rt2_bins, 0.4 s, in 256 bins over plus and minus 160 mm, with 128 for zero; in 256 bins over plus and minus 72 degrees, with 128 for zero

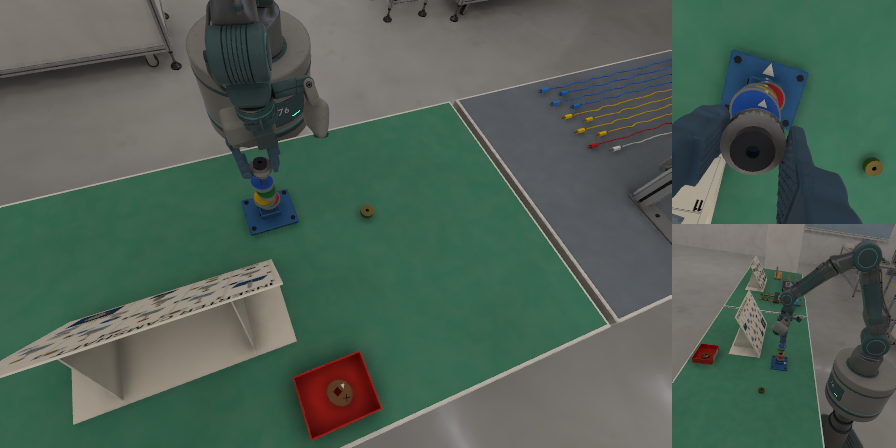R 432 -206 188, 2 7 -100, 30 95 7, 40. Base. Camera 828 -401 746, -33 34 -88, 62 78 7

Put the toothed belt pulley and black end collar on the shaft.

0 128 128 122 128 128 128 167 128 128 128
